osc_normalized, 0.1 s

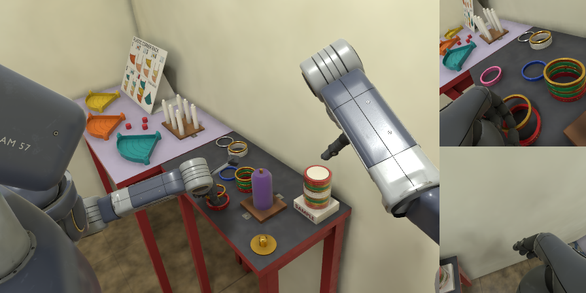R 573 -53 319, 11 36 -93, 63 -75 -21, 96, tips 15 -12 123, 21 106 124, 4 106 125, -13 107 122, -28 104 102. L 498 330 34, 23 -9 -97, -34 -94 0, 0, tips 17 -37 106, 19 -52 108, 7 -45 63, -10 -43 56, -22 -42 51. Base. Camera 80 -298 718, 49 67 -55, 75 -65 -12

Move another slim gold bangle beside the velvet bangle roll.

[0.000, 0.000, 0.000, 0.000, 0.000, 0.000, -1.00, 0.000, 0.000, 0.000, 0.000, 0.000, 0.000, 0.000, 0.000, 0.000, 0.000, 0.000, 0.000, 0.000, 0.000, 0.000, 0.003, 0.001, -0.003, 0.000, 0.000, 0.000, 1.00, 0.000, 0.000, 0.000, 0.000, 0.000, 0.000, 0.000, 0.000, 0.000, 0.000, 0.000, 0.000, 0.000, 0.000, 0.000, 0.000, 0.000, 0.000]
